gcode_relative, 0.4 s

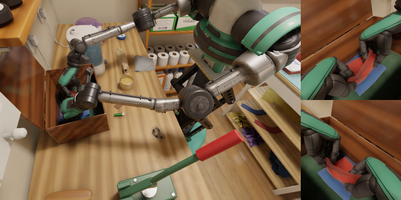R 668 -49 54, -17 26 -95, 94 34 -7, 5, tips 16 37 124, 21 58 127, 4 56 125, -13 54 122, -28 56 109. L 659 36 57, -14 -29 -95, -97 25 6, 2, tips 16 -38 124, 22 -56 126, 4 -55 126, -13 -52 121, -27 -54 109. Base. Camera 547 470 614, -28 -57 -78, -94 33 10

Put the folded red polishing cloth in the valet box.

T1 G91 G1 X-10.4 Y-0.7 Z-2.0 A-0.4 B3.2 C0.0 S29.9
T1 M100 (thumb) 0.2 -13.9 0.5
T1 M100 (index) 0.1 11.6 -1.2
T1 M100 (middle) -0.3 12.8 0.7
T1 M100 (ring) 0.0 12.0 -0.2
T1 M100 (little) -0.1 12.9 0.3
T2 G91 G1 X-10.3 Y-0.3 Z-1.8 A0.1 B3.3 C0.0 S31.1
T2 M100 (thumb) 0.4 18.0 -1.2
T2 M100 (index) -0.2 -17.7 -0.9
T2 M100 (middle) 0.1 -17.2 -1.5
T2 M100 (ring) 0.0 -14.6 -0.3
T2 M100 (little) -0.4 -14.6 0.0
